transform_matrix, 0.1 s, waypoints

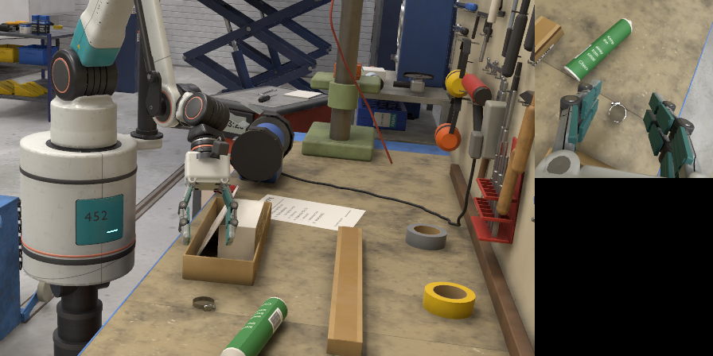R 641 1 1046, 55 -28 -79, -45 -89 0, 70. Camera 1721 -678 1514, -77 58 -27, 58 81 7
matrix: 0.702 -0.450 0.552 0.641 -0.356 -0.893 -0.275 0.001 0.617 -0.003 -0.787 1.046; gripper: 0.070

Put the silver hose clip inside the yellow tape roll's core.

matrix: 0.702 -0.450 0.552 0.641 -0.356 -0.893 -0.275 0.000 0.617 -0.003 -0.787 1.037; gripper: 0.069
